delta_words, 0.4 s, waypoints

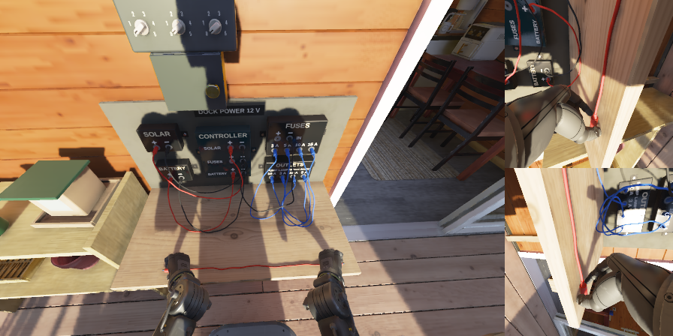R 268 642 198, 68 71 15, -14 -7 99, 12, tips 13 22 105, 13 56 106, 6 36 62, -8 34 55, -18 33 50. L -254 641 180, -70 72 2, -3 0 -100, 12, tips 12 -22 105, 13 -57 105, 6 -36 62, -8 -34 56, -18 -33 50. Base. Camera 654, 0 71 70, 100 0 0

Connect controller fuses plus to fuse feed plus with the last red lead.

R down 3 tipaway 0 close 3t500503500i500497500m500500500r500500499l500500499 L left 1 down 4 close 3t501496500i500502500m499500500l500500500 B500500500
